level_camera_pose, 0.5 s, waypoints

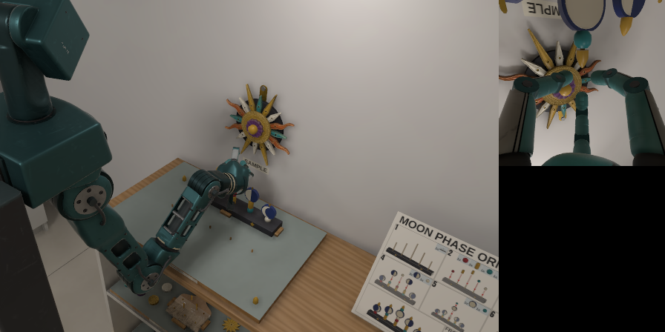R 18 729 1042, 8 15 99, -86 -48 14, 28, tips 0 -23 153, 19 11 152, -19 11 152. Base. Camera 952, 5 58 81, 100 -8 0
R504682511508515599414452514028t500500500i500500500m500500500 B500500500

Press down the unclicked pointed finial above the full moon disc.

R504652511508515599414452514028
